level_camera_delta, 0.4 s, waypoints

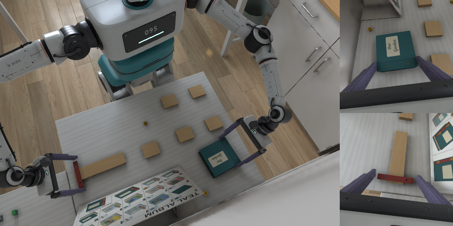R -340 996 193, 50 84 21, 38 0 -92, 128. L 285 982 292, -50 83 -26, -47 0 88, 125. Base. Camera 1024, 3 90 43, 100 -3 0

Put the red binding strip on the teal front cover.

R500500500500500500501 L500512500500500500491 B500500500
